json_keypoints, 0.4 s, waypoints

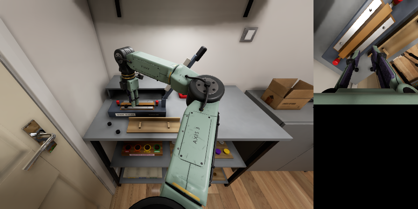R 760 141 119, 1 0 -100, -69 -73 0, 31. Base. Head 0 38. Camera 242 1 509, 78 1 -62, 1 -100 0
{"arm": {"points": [759.8, 140.9, 238.9, 777.9, 159.3, 119.0, 743.0, 122.4, 118.8]}, "base": [0.0, 0.0, 0.000], "head": [0.008, 0.671]}

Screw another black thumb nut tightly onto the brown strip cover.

{"arm": {"points": [733.2, 31.5, 220.9, 733.2, 57.2, 101.0, 732.8, 6.4, 100.9]}, "base": [0.0, -0.1, 0.000]}
